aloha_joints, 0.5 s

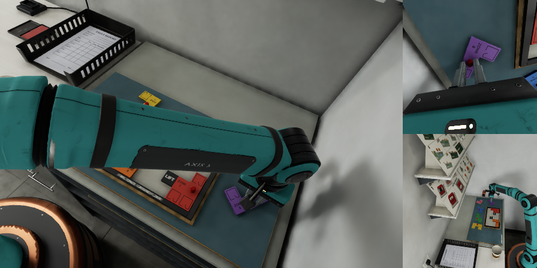R joints 38 19 92 0 69 -48, 666 -470 44, 0 0 -100, -17 99 0, 18. Camera 375 -462 614, 49 32 -81, 66 -74 11
[0.661, 0.329, 1.611, 0.002, 1.198, -0.835, 0.16]

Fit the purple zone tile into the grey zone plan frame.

[0.662, 0.334, 1.624, 0.003, 1.180, -0.835, 0.16]
